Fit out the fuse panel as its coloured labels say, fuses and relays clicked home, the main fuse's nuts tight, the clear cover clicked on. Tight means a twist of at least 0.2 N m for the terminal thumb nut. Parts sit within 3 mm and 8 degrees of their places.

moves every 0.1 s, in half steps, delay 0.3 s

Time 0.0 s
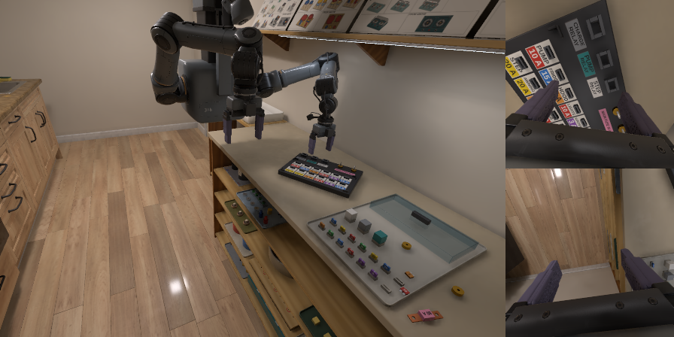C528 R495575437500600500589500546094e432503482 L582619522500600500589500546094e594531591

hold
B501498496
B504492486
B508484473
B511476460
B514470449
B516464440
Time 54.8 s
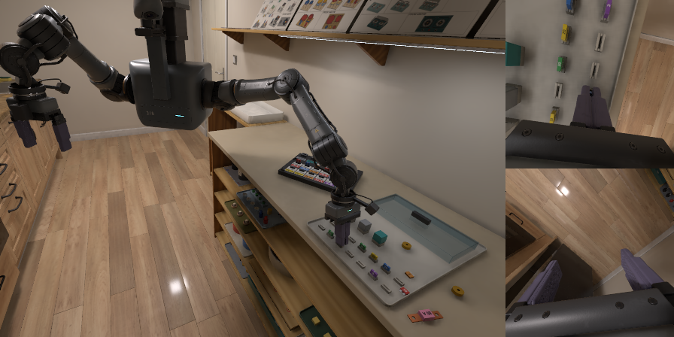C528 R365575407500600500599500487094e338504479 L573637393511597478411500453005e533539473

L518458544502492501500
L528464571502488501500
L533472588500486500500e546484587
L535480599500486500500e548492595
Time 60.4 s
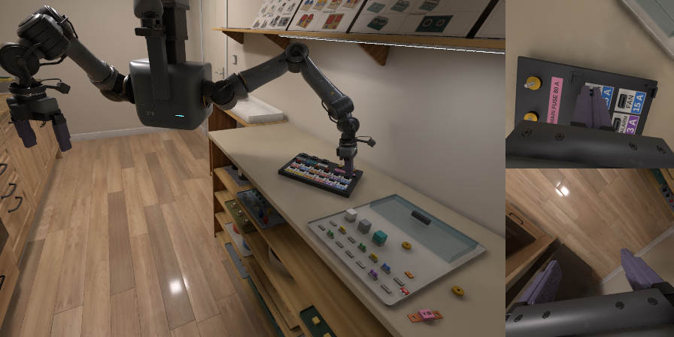C528 R365574407500600500599500487094e338504479 L608630488520597487445500416005e545521538

hold
L497514500
L497516500
hold
hold
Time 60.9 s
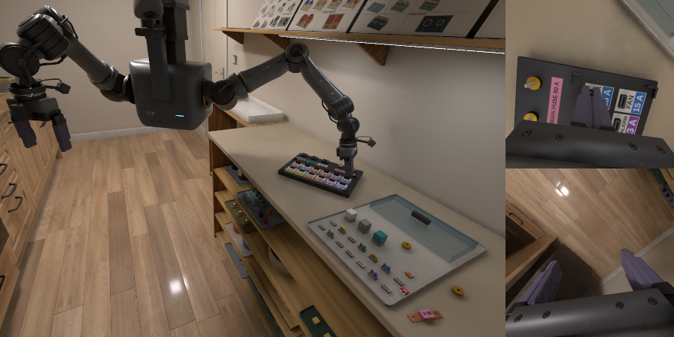C528 R365575407500600500599500487094e338504479 L608630488520597486445500416005e544521539

L499510502
L499504502
L499496502
L499490502
L500488500
L502488501
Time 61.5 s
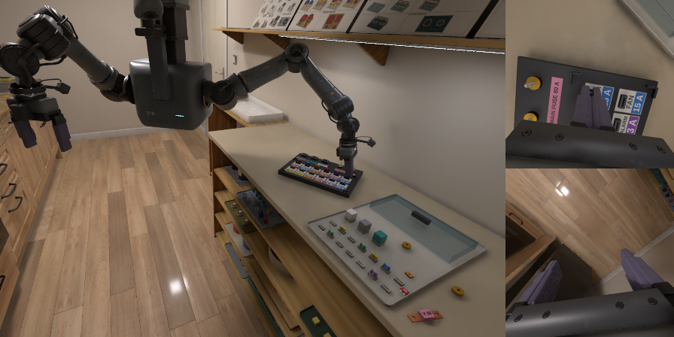C528 R365575407500600500599500487094e338504479 L608630488520597486445500416005e544521539

L502498501
L500506500
L498508499
hold
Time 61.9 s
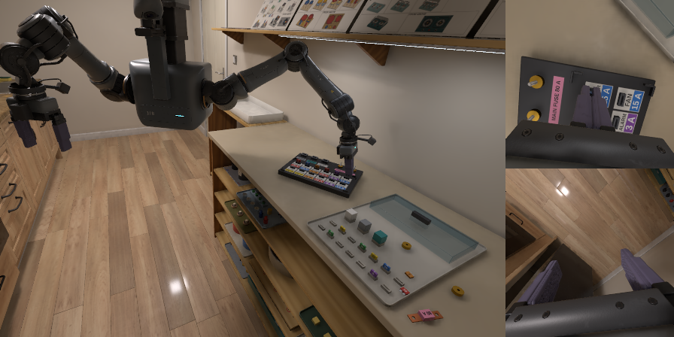C528 R365574407500600500599500487094e338504479 L608628489520597487445500416005e544520539

hold
hold
L500502500
L502506501
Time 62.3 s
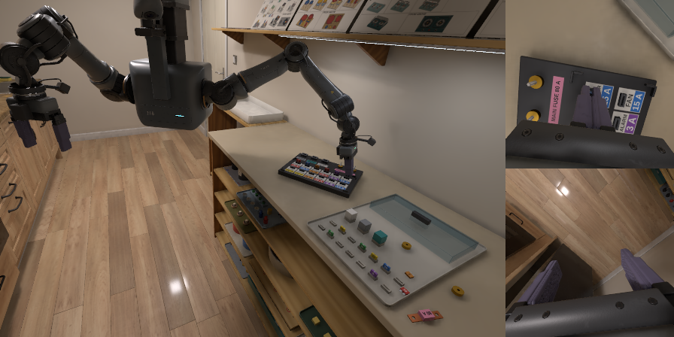C528 R365574407500600500599500487094e338504479 L608629488520597487445500416005e544520539

L502508501
L500508500
L500510503
L500512503
hold
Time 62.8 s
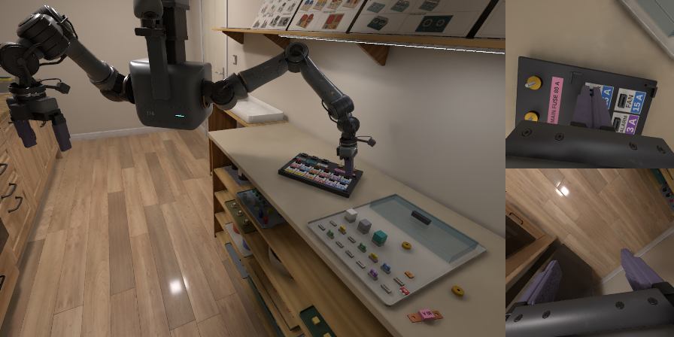C528 R365574407500600500599500487094e338504479 L608630488520597486445500416005e544521539

hold
L500512503
L500516503
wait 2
L500510503
L500504503
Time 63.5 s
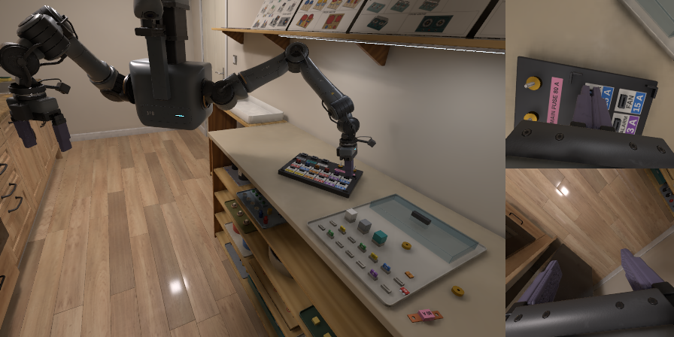C528 R365575407500600500599500487094e338504479 L608630488520597486445499416005e544521539

L500496503
L499490502
L500486500
L500488497
L498498496
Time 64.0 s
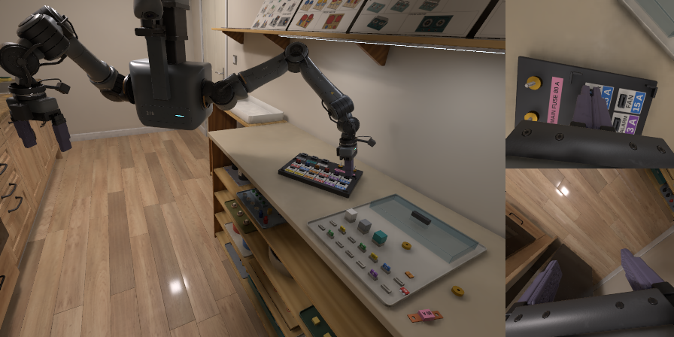C528 R365575407500600500599500487094e338504479 L608629488520597487445500416005e544520539

L498508499
hold
L500502500
hold
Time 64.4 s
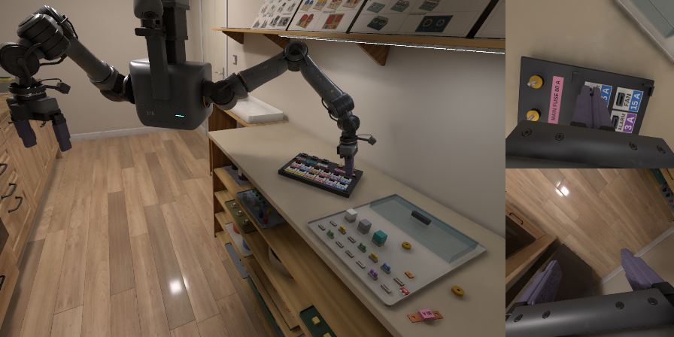C528 R365574407500600500599500487094e338504479 L608629488520597487445500416005e544520538

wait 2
L500504500
L500508500
L500510500
L497510498500500500500
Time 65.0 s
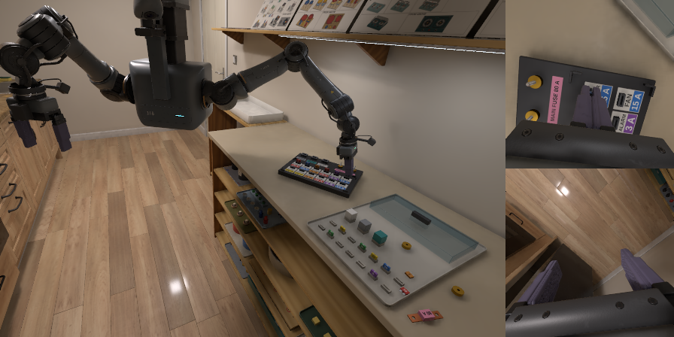C528 R365574407500600500599500487094e338504479 L608629488520597487445500416005e544520538

L498510499
L498510499
hold
L496510499
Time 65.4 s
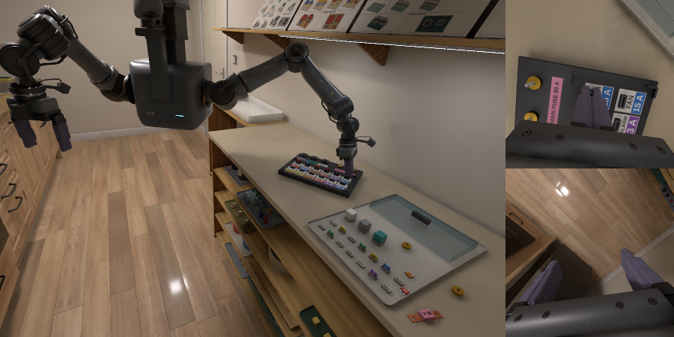C528 R365575407500600500599500487094e338504479 L608630488521597487446500416005e544521538

hold
hold
L497514498
L497516498
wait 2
L496510499
L497504498
L497496498
L498490499
L499488502
L504488505
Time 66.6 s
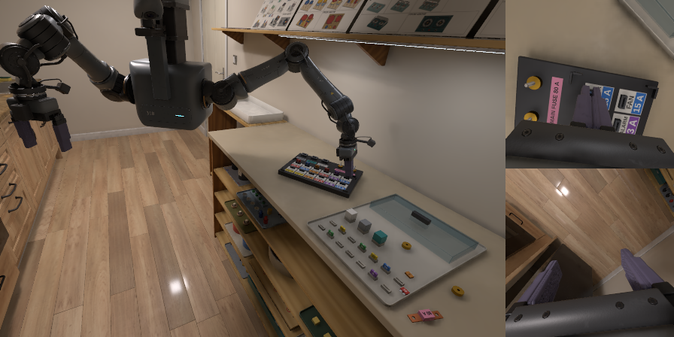C528 R365575407500600500599500487094e338504479 L608630488521597487446501416005e544520538

L504498505
L502506501
L500508500
hold
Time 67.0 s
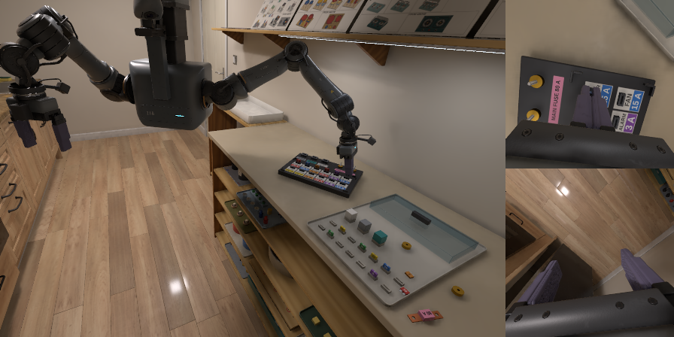C528 R365574407500600500599500487094e338504479 L609628489521597487445500416005e544520539

hold
hold
L500504500
L500506500
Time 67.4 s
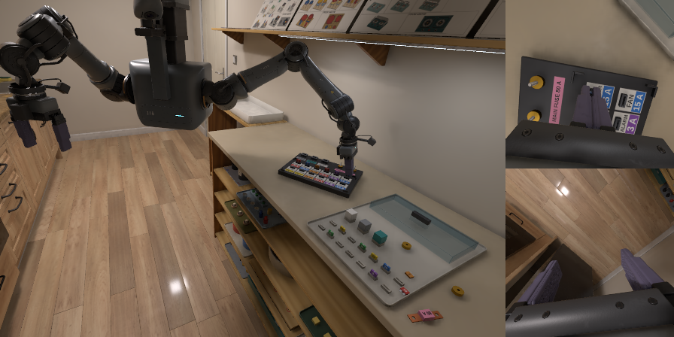C528 R365574407500600500599500487094e338504479 L609629489520597487445500416005e544520538

L498508499
L500508500
L500510500
L497512500
L497512500
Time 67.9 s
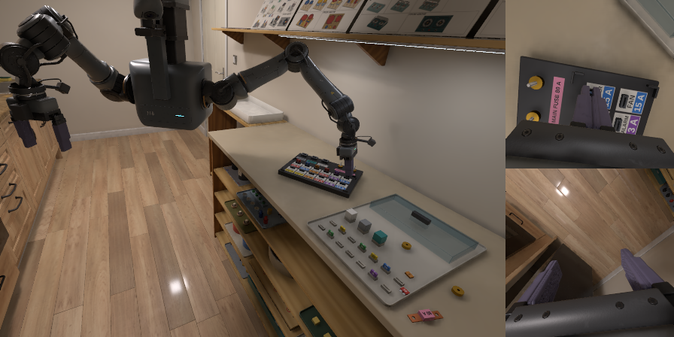C528 R365574407500600500599500487094e338504479 L609630489521597487445500416005e544520538

hold
hold
L497516500
L497518500
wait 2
L497512500
L497506500
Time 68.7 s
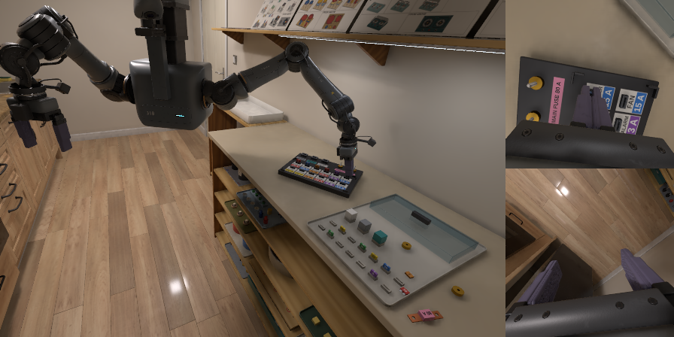C528 R365575407500600500599500487094e338504479 L609630489520597487446500416005e544521538

L497500500
L497494500
L498488499
L500486497
L500496497
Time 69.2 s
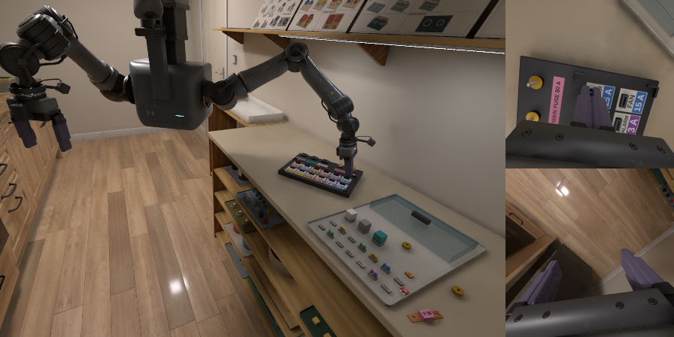C528 R364575407500600500599500487094e338504479 L608629489521597487445500416005e544520538

L500508497
hold
hold
hold
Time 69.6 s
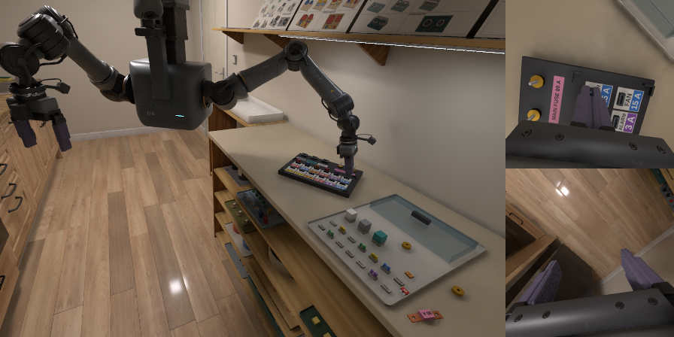C528 R365574407500600500599500487094e338504479 L608629488520597487445500416005e544520538

L499502502
L498502503
L499506502
L500510500
L500514500
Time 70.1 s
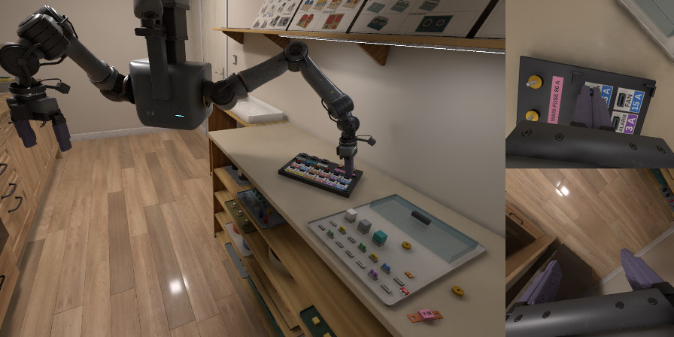C528 R365574407500600500599500487094e338504479 L608629488520597487445500416005e544520538

L499516502
L499520502500500500500
L498524503
hold
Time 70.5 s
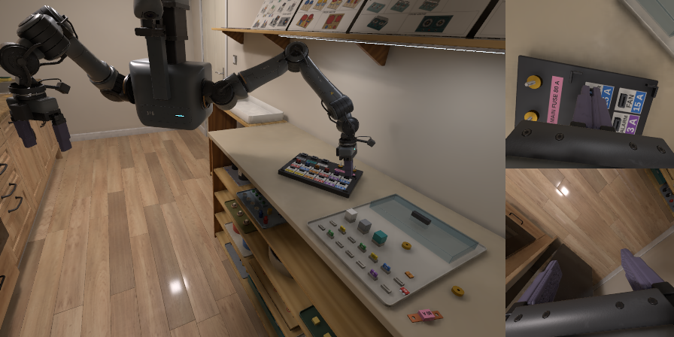C528 R365574407500600500599500487094e338504479 L608630488521597487445500416005e544521538

hold
hold
hold
L499508502500500500500
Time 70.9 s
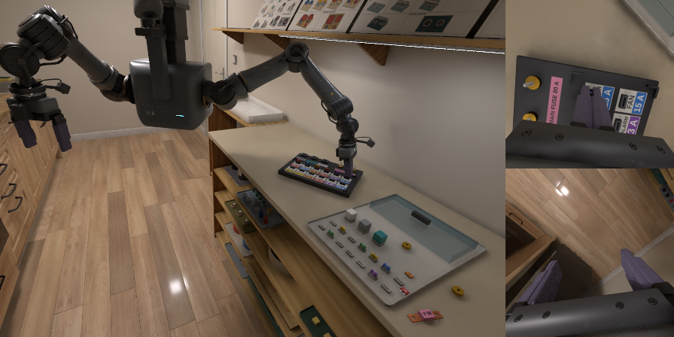C528 R365575407500600500599500487094e338504479 L608632488521597486446500416005e545521538

L499502502500500500518
hold
L500500500
L500500500
hold
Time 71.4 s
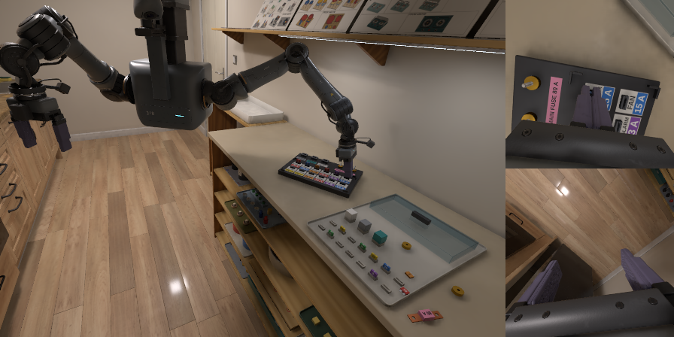C528 R365575407500600500599500487094e338504479 L608632488521597486446499416007e545521538

hold
L500498500
L500486500e497498510
L498472496e493492510
L490468476500506503500
